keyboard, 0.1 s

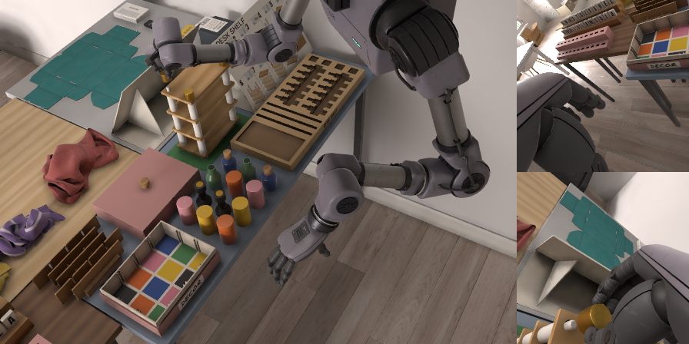R -384 1041 1352, 11 99 9, -67 1 74, 23, tips 15 28 124, 22 66 125, 5 65 125, -12 43 55, -28 40 51. L -8 1055 671, 8 100 -5, 97 -7 23, 96, tips 15 12 123, 26 -105 124, 5 -106 125, -16 -106 122, -40 -102 103. Base. Camera 1377, -7 75 66, 100 9 0

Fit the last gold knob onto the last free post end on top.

R> f6 x15
